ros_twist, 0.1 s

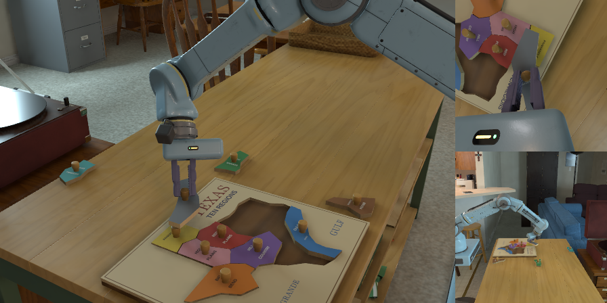R 630 123 78, -33 48 -81, 81 58 1, 14. Base. Camera 205 698 530, 44 -77 -47, -87 -49 0

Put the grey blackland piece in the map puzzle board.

twist: {linear: {x: -0.246, y: -0.119, z: 0.001}, angular: {x: -0.01, y: 0.00, z: 1.30}}
gripper: {position: 0.000}
cmd_vel: {linear: {x: 0.000, y: 0.000}, angular: {z: 0.00}}
